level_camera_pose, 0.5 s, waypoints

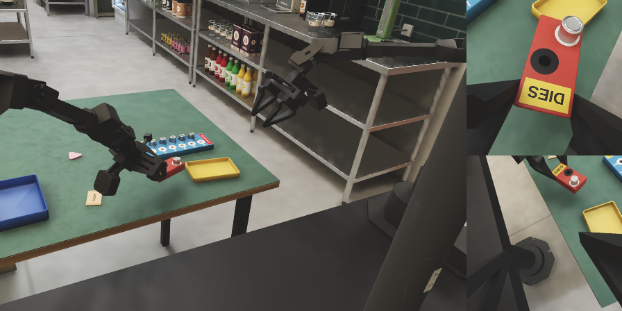R 111 381 844, -55 80 -24, -33 6 94, 66. L -132 548 816, 38 78 49, 80 -1 -61, 44. Camera 1422, 6 50 86, 99 -11 0
R528595461445580476467506594066 L467637454538578549580499439044

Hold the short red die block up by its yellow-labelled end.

R506605472451586484466499594038 L480632462546579542568499427039
